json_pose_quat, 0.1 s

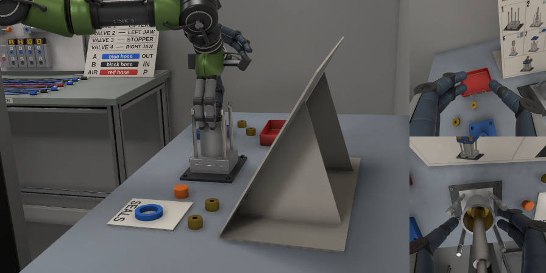R 538 0 116, -1 -3 -100, 0 -100 3, 64, tips 0 -41 145, 12 40 147, -12 40 147. L 550 222 213, 82 -7 -57, -23 -95 -22, 36, tips 0 27 145, 12 -26 147, -12 -25 147. Base. Camera 836 -1016 387, -29 92 -28, 96 28 -5
{"right": {"position": [0.538, 0.000, 0.116], "rotation": [0.013, 1.000, 0.000, -0.003], "gripper": 0.064, "thumb": [0.000, -0.041, 0.145], "index": [0.012, 0.040, 0.147], "middle": [-0.012, 0.040, 0.147]}, "left": {"position": [0.550, 0.222, 0.213], "rotation": [0.042, -0.873, 0.155, -0.460], "gripper": 0.036, "thumb": [0.000, 0.027, 0.145], "index": [0.012, -0.026, 0.147], "middle": [-0.012, -0.025, 0.147]}, "base": [0.000, 0.000, 0.000]}

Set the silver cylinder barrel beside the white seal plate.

{"right": {"position": [0.538, 0.000, 0.109], "rotation": [0.013, 1.000, 0.000, -0.001], "index": [0.012, 0.040, 0.146]}, "left": {"position": [0.549, 0.222, 0.212], "index": [0.012, -0.026, 0.146], "middle": [-0.012, -0.026, 0.147]}}
